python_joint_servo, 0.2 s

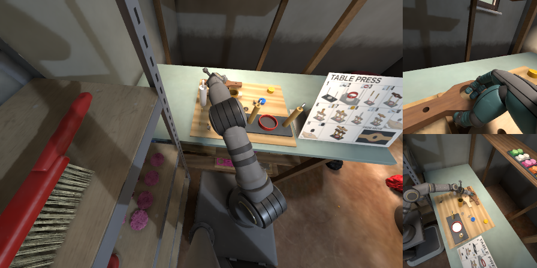R joints -39 50 -30 73 -30 21 117, 698 156 853, 51 34 -79, 60 -79 5, 38, tips 13 14 105, 17 65 106, 3 64 106. Torso joints 436. Base. Camera 7 168 1393, 51 6 -86, 12 -99 0
arm.servo_j([-0.675, 0.881, -0.526, 1.274, -0.521, 0.360, 2.036])
arm.gripper.move(0.038)
arm.move_thumb(0.013, 0.014, 0.105)
arm.move_index(0.017, 0.065, 0.106)
arm.move_middle(0.003, 0.064, 0.106)
torso.move(0.436)
base.move(0.000, 0.000, 0.000)

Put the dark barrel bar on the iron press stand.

arm.servo_j([-0.657, 0.945, -0.522, 1.218, -0.511, 0.353, 2.048])
arm.move_thumb(0.013, 0.013, 0.105)
arm.move_index(0.017, 0.064, 0.106)
